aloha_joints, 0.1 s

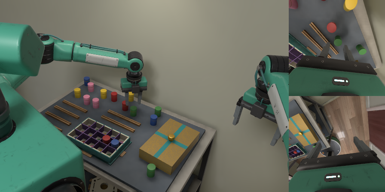R joints 102 46 -86 86 -83 103 -139, 647 -302 315, 0 0 -100, 0 -100 0, 110. L joints 88 38 -98 80 91 -81 -80, 687 250 95, -1 0 -100, 85 -53 0, 46. Torso joints 620. Base. Camera -39 -472 858, 61 55 -58, 70 -72 5
[1.543, 0.660, -1.719, 1.391, 1.580, -1.405, -1.398, 0.42, 1.774, 0.799, -1.497, 1.497, -1.446, 1.798, -2.424, 1.00, 0.620, 0.000, 0.000, 0.000]

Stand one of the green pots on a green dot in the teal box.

[1.544, 0.652, -1.740, 1.376, 1.581, -1.382, -1.405, 0.42, 1.774, 0.800, -1.497, 1.498, -1.445, 1.798, -2.424, 1.00, 0.620, 0.000, 0.000, 0.000]
